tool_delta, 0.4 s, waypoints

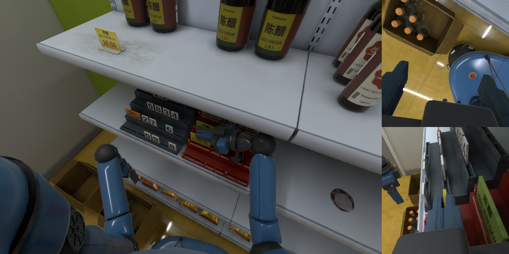R 34 519 384, -81 39 45, 46 -5 88, 4. L -306 771 319, 0 100 0, 99 0 -15, 94. Base. Head 13 51. Camera 1556, 0 78 63, 100 0 0

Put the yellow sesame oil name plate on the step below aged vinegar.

R483499506500499500496 L500500500500500502500 B500500500 E503498
